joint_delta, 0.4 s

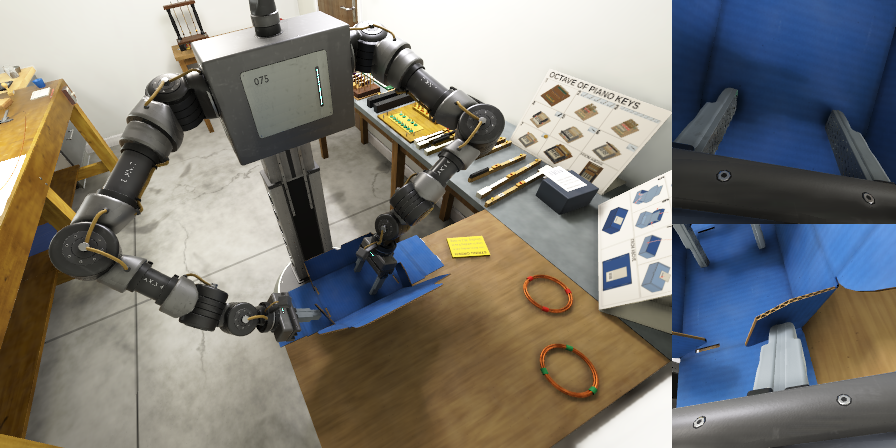R joints 70 44 -118 93 -8 19 -129, 482 -154 877, 5 80 -60, 100 -6 0, 0. L joints 72 19 -114 99 -37 -15 -109, 430 25 838, 1 -43 -90, -100 -2 0, 79. Torso joints 841. Base. Camera 887 -210 1632, -64 24 -73, 44 89 -10

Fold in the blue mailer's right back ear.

R490427525599467184672500 L488496494491505495493501 T499 B500500500
